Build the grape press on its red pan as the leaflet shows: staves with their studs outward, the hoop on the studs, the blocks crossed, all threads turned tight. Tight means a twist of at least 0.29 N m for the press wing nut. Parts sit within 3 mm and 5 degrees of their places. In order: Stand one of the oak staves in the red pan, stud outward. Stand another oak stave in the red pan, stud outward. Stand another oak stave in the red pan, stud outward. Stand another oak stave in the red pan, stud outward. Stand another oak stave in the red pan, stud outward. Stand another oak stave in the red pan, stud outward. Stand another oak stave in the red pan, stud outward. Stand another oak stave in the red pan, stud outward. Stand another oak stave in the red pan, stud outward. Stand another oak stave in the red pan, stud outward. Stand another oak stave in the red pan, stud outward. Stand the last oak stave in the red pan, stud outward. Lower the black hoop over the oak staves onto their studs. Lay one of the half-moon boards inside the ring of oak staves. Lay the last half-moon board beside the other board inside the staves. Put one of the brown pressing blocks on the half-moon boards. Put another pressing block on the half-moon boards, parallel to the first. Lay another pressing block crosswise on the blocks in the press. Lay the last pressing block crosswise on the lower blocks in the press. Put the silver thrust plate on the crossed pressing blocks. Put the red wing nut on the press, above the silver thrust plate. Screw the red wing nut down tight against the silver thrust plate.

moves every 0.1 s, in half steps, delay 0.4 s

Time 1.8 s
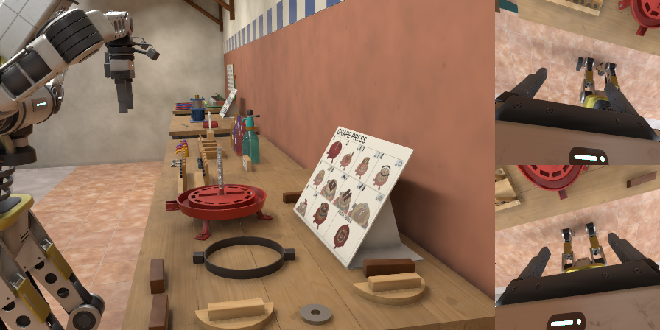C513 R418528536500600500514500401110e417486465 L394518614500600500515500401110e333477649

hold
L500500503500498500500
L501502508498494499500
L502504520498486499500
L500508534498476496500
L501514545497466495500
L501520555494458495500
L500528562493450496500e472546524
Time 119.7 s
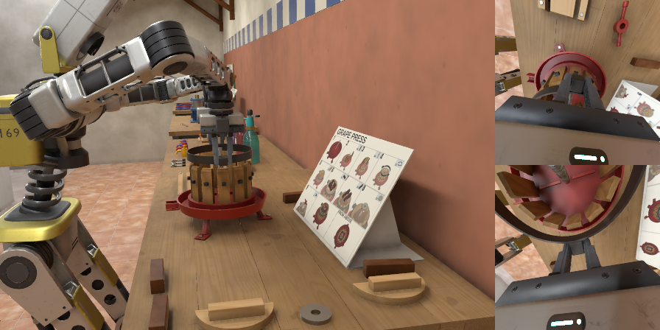C513 R482565528500600500599500514024e462494461 L474565583501600499599500514024e426521636

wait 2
R499508502 L499510502
R499518502 L499520502499498502500
R499526502 L499528502
R500530500 L500532500
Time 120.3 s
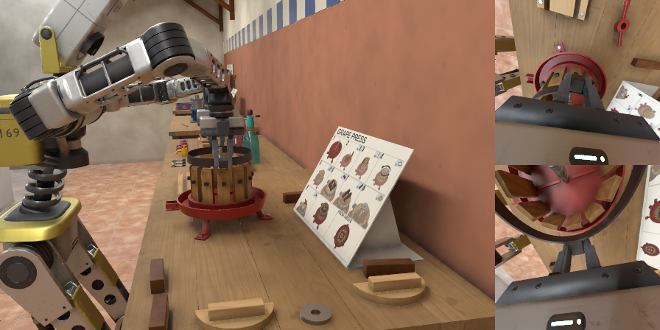C513 R482566528500600500599500514024e462494461 L474566583501600499599500514024e425521636

R500532500 L500534500
R500530500 L500532500
R499522502 L500524500
R499516502 L500516500e500500500
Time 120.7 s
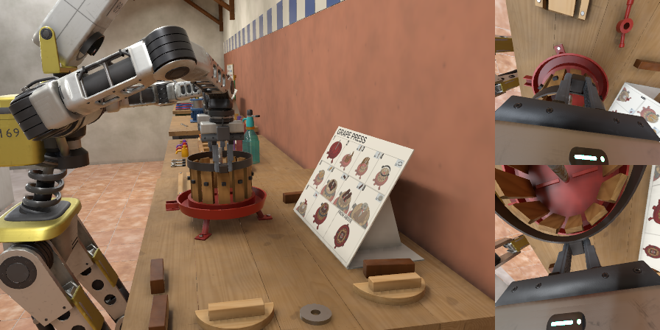C513 R482571528499600499599501514024e463496462 L473571583500600499599500515024e425523637

L500508500
hold
R500498500
hold
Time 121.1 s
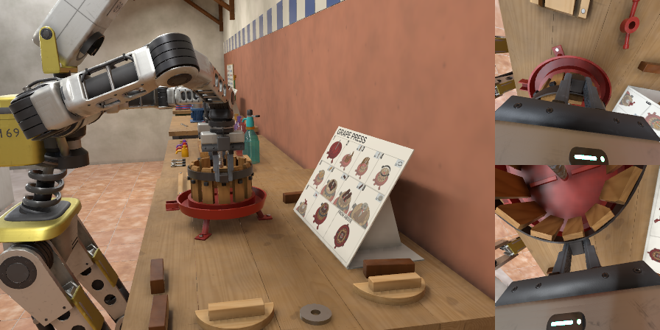C513 R482576528499600499599501514024e464499462 L473577583500600499599500515024e425526637

R500498500500500500510 L500500500500498500510
hold
R500500500
hold
R500500500 L500498500
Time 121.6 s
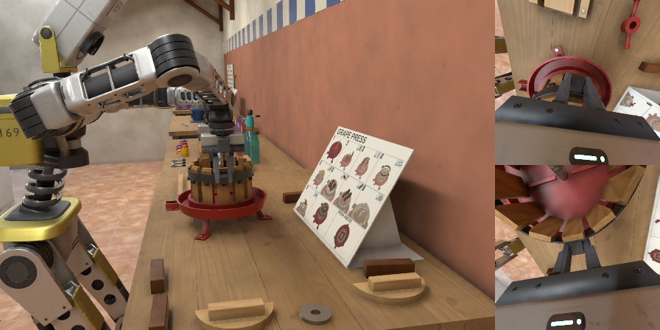C513 R482578528499600499599501514024e464499463 L473578583500600499599500515024e425525637

R500488500 L500488500
R500470500 L500472500
R500446497500498500500 L499446502
R501428490500496500500 L495424506
R501432464500486500500 L481420529
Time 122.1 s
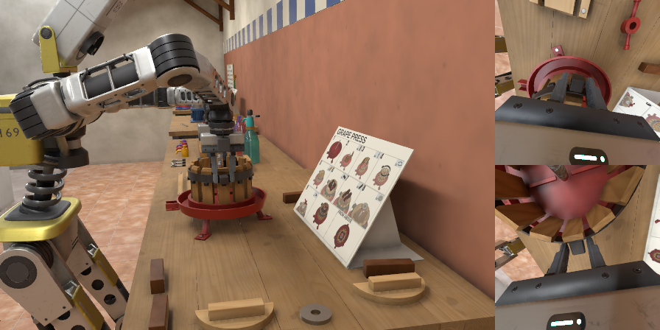C513 R482577528499600499599501514034e464499463 L473578583500600499599500515034e425525637

R501452436498472499503 L466428553
R501478405498458499500 L452448577
R502500385496450499500 L440466593502500501500
R503516378496448499500e465518398 L437482601
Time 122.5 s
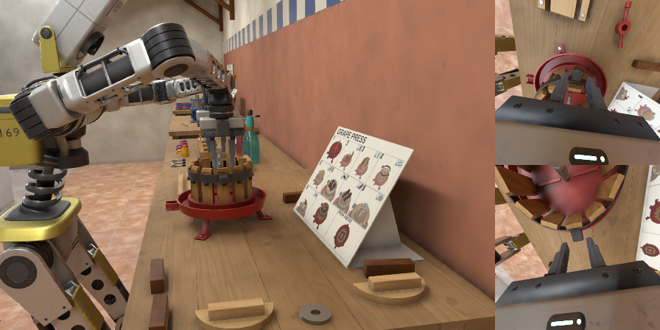C513 R482565526500600499599500517034e462494460 L473565584501600499599500515034e424521637

R503524378496448499500e458524400 L438492599
R503528380497448497500e451532402 L443504590
R503532380497448497503e445536407 L450514578
R503532380497448497500e438540415 L465524554
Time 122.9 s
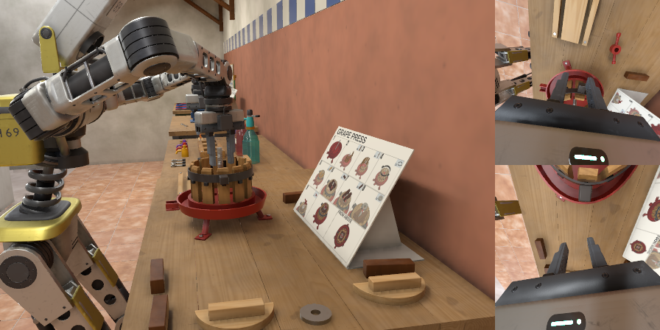C513 R482561505501600498588500547037e458494443 L462555602500600499599500515034e410518646

R503532380498448499500e432546420 L479528532502500501500
R503534380498448499500e427546429 L490524515
R503536380497448497500 L498514506
R504538383497450497500 L500508503
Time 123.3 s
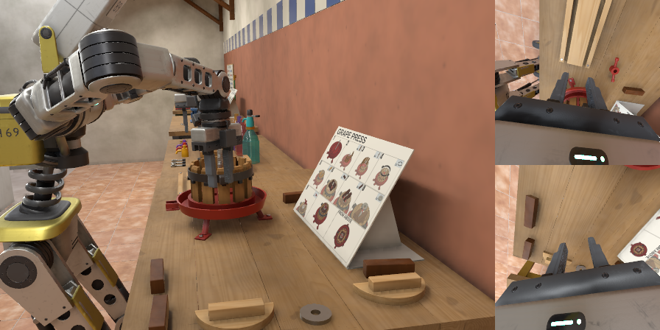C513 R483568479504600497564499577040e447500421 L450556620500600499599500515034e390520652

R504546386497450497500 L500502500
R503556390500452497500
R502562398500454497503
R502568416500462497500
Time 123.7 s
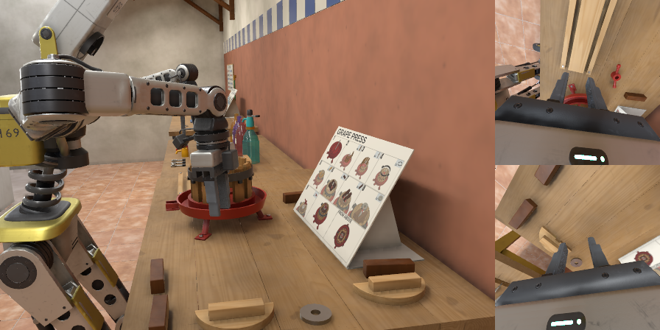C513 R484575453507600499531499595040e431510405 L448560623500600499599500515034e384521653

R501572436500472497500
R502562460498482499500
R501548480498490499500
R501532496
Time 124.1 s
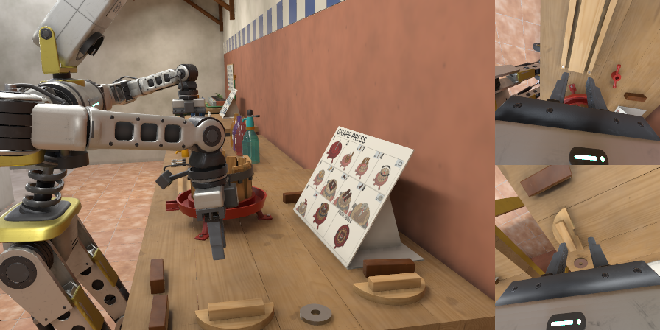C513 R484587430509600501497499600043e417520397 L448561623500600500599500515034e384521653

R500518500
R500508500
hold
R500500500
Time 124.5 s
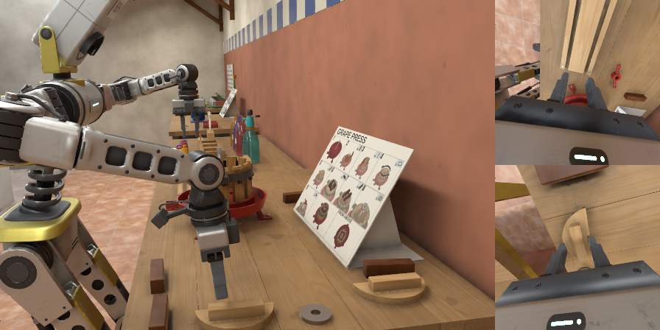C513 R485600423510600502485499599043e416522397 L448561623500600500599500515034e384521653

hold
R500500500
R500508500
R500520500
R500528500
R500528500498502499500
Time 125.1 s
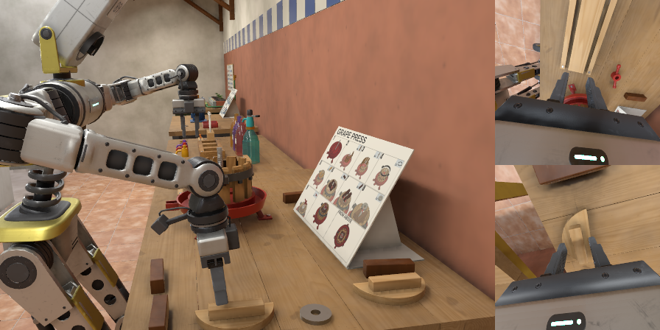C513 R485602423510599502485499599043e416522397 L448561623500600500599500515034e384521653

R500520500
R500512500498500499460
R500506500500500500460
R500502500500500500460
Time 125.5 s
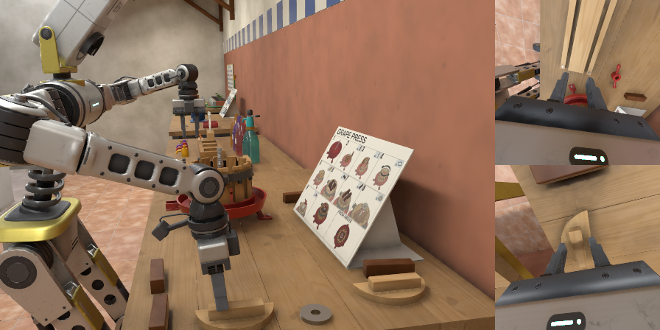C513 R485604423510599502485499599043e418523397 L448561623500600500599500515034e384521653

R500500500500500500490
R500498500500500500490
R500486500500500500490
R499468504
